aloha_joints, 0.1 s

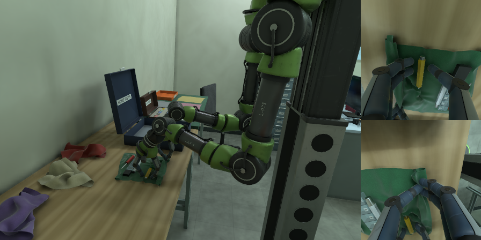R joints -19 -6 111 -10 -74 -161, 438 -107 848, -14 1 -99, -99 -1 14, 0, tips 0 -5 146, 12 4 148, -12 4 147. L joints -27 -2 104 -18 -66 -147, 481 48 838, 0 -5 -100, 100 6 0, 28, tips 0 23 146, 12 -22 147, -12 -22 147. Torso joints 663. Base. Camera 219 847 1356, 15 -94 -31, -98 -18 5
[-0.465, -0.035, 1.811, -0.319, -1.149, -2.562, 0.22, 0.000, 0.023, 0.146, 0.012, -0.022, 0.147, -0.012, -0.022, 0.147, -0.336, -0.112, 1.943, -0.169, -1.296, -2.805, 0.00, 0.000, -0.005, 0.146, 0.012, 0.004, 0.148, -0.012, 0.004, 0.147, 0.663, 0.000, 0.000, 0.000]

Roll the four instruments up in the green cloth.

[-0.465, -0.035, 1.811, -0.319, -1.149, -2.562, 0.19, 0.000, 0.019, 0.146, 0.012, -0.018, 0.147, -0.012, -0.017, 0.147, -0.335, -0.112, 1.942, -0.169, -1.296, -2.806, 0.00, 0.000, 0.026, 0.125, 0.012, -0.021, 0.132, -0.012, -0.020, 0.133, 0.663, 0.000, 0.000, 0.000]
